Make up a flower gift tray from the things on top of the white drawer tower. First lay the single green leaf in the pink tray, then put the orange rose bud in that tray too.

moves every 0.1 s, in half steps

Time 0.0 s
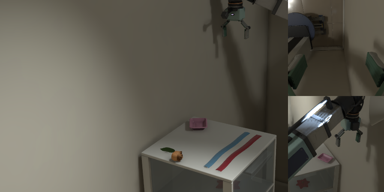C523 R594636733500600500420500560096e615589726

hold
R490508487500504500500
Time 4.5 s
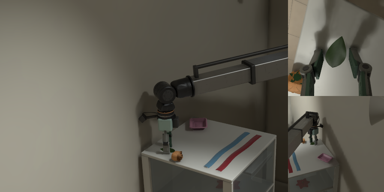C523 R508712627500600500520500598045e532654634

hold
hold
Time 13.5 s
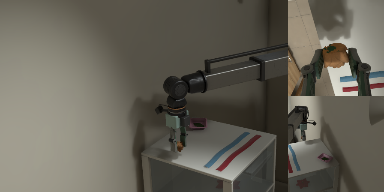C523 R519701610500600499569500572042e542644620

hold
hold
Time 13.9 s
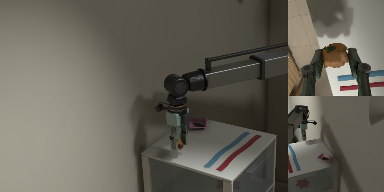C523 R519700611500600499569500573042e542643621

R519502551500498500500
R533502586
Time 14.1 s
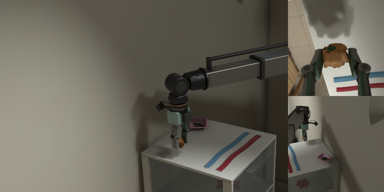C523 R521700616500600499568500573042e543643623

R543502608500496500500
R548502622500496500500
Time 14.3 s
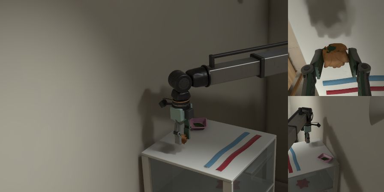C523 R524701625500600499568500574042e546643631

R550502628501496502500
R550502628501496502500
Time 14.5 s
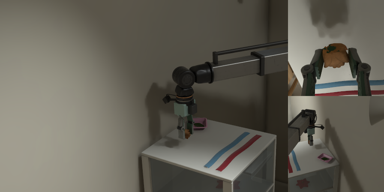C523 R528701635500600499567501574042e551643640

R550502628501494502500
R550502628
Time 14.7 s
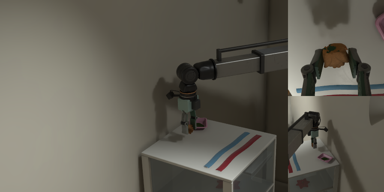C523 R532701646500600499566501575042e556644650

R550502628502494499500
R549500626
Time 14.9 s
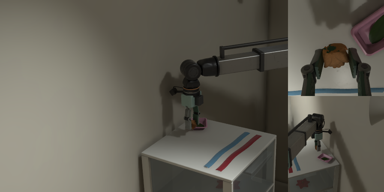C523 R536701657500600500565501576042e560644659

R547500620502496499500
R541500602
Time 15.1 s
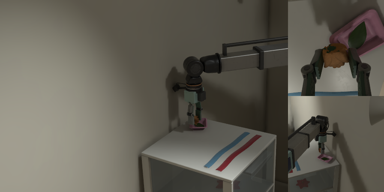C523 R540701667500600500564500577042e564644668

R532502581500496500500
R521502550
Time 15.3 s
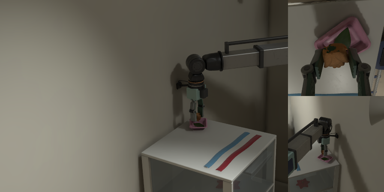C523 R542701672500600500563500577042e567644675

hold
R503500508
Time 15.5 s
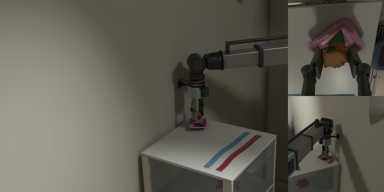C523 R543701675500600499563501578042e568644678

hold
hold
R500514500502502499500
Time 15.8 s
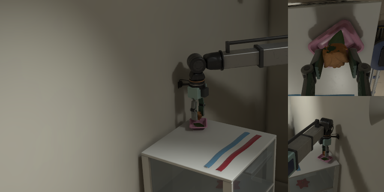C523 R543701675500600500563500578042e568644678

R500526500
R500534500
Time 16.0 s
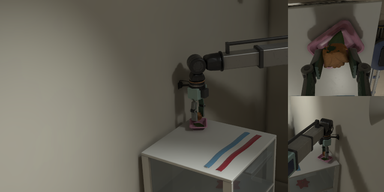C523 R543703675500600500563500578042e568645677

R500530500
R500520500
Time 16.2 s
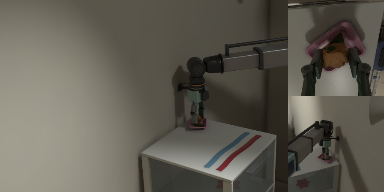C523 R543706675500600500563500577042e568648677

R500512500500500500507
hold
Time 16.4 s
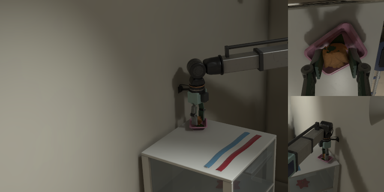C523 R543707675500600500563500577042e568649677

hold
hold
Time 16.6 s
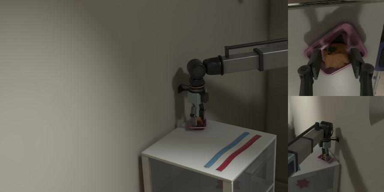C523 R543707675500600500563500577049e568649677

hold
hold
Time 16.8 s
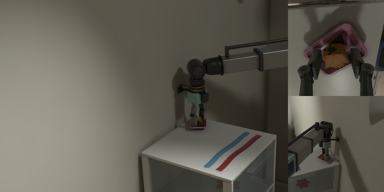C523 R543707675500600500563500577049e568649677

hold
R500466500
R502432499
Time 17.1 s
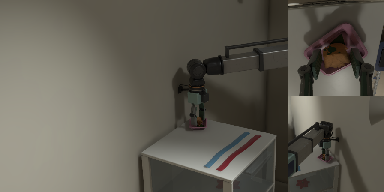C523 R543706675500600500563500577049e568648677

R508400494
R517388487500500500521
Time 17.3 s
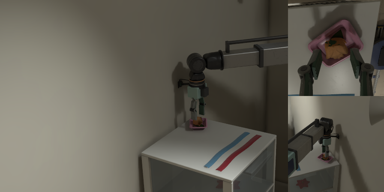C523 R544699675500600500563500577049e568642677

R531400474
R542420466
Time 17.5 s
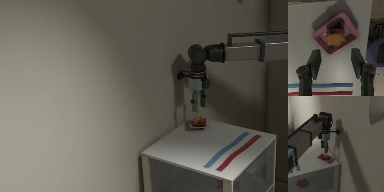C523 R546689673500600500563500577060e570634676

R536452472
hold
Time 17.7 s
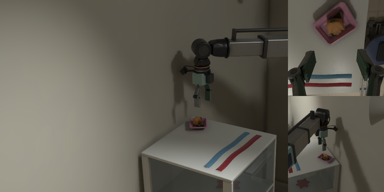C523 R549684670500600500563500577070e574629673

hold
hold
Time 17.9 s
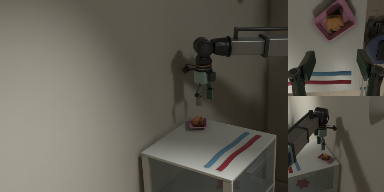C523 R550683670500600500563500577070e575629673

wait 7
R502500499
hold
hold
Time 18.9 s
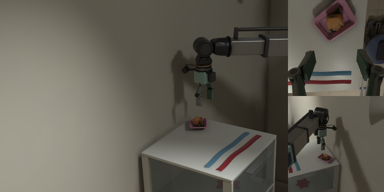C523 R550683670500600500563500577070e575629673

R500500500
hold
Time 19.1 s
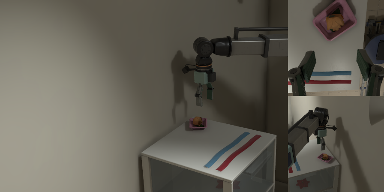C523 R550683670500600500563500577070e575629673

hold
hold
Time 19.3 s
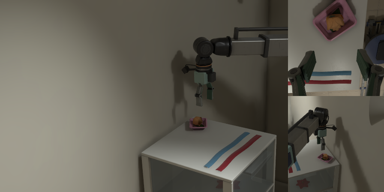C523 R550683670500600500563500577070e575629673

done
